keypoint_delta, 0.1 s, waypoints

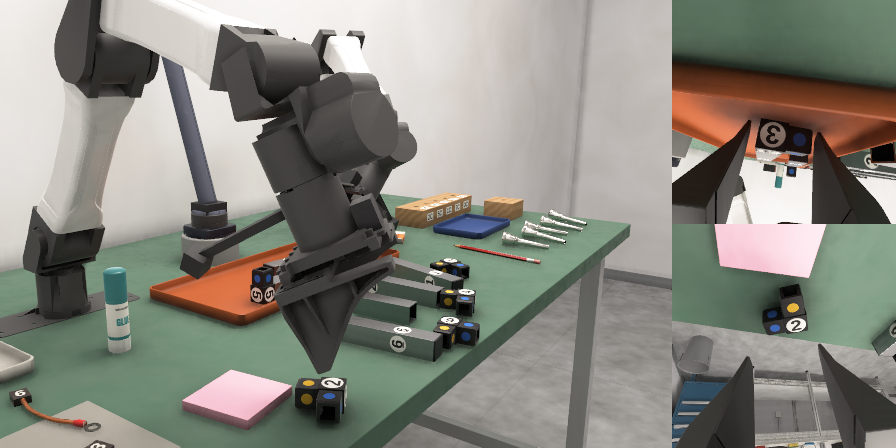R -9 232 538, 40 92 -4, 12 0 99, 63. L 21 285 1055, -46 74 -48, 72 0 -69, 61. Camera 1103, 0 22 98, 100 -1 0

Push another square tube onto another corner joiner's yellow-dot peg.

R499500500503499505500500497 L500470490500500500500500500
